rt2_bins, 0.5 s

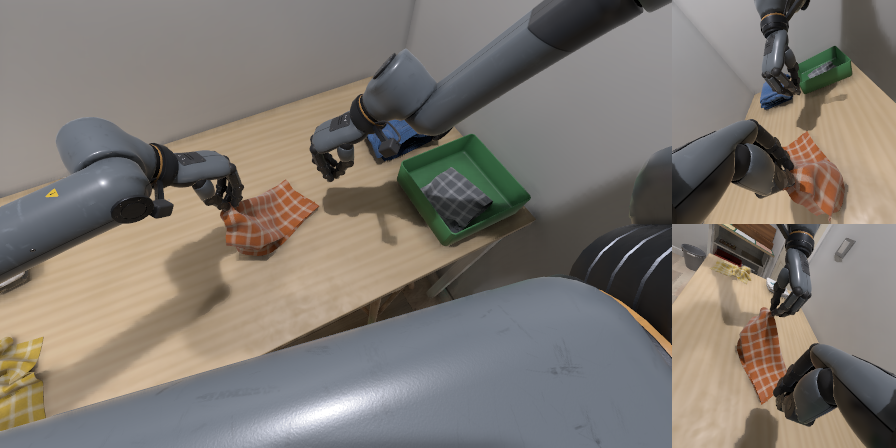R 471 -110 163, -8 -2 -100, 42 90 -5, 0, tips 16 43 121, 24 53 125, 6 52 125, -13 51 121. L 455 100 168, -9 -1 -100, -56 82 4, 0, tips 17 -40 124, 24 -55 124, 6 -53 126, -13 -48 121. Base. Camera 111 -16 661, 44 -12 -89, -26 -96 0

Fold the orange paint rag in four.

0 114 125 137 127 130 128 255 128 128 128 128 128 128 128 128 128 128 128 128 114 126 137 128 131 128 255 128 128 128 128 128 128 128 128 128 128 128 128 128 128 128
